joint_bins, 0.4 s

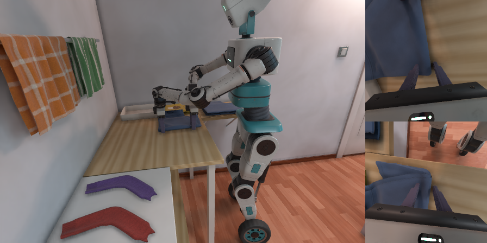R joints 66 15 -95 101 63 -94 79, 362 -51 799, 3 -18 -98, -16 97 -18, 46. L joints 58 0 -60 51 53 -82 52, 556 -16 799, 3 -17 -99, -16 97 -17, 49. Torso joints 397. Base. Camera 343 1086 1322, 7 -92 -40, -100 -5 -6

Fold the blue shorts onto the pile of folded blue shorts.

129 126 126 126 127 123 129 50 126 129 131 130 130 132 126 67 128 128 128 128
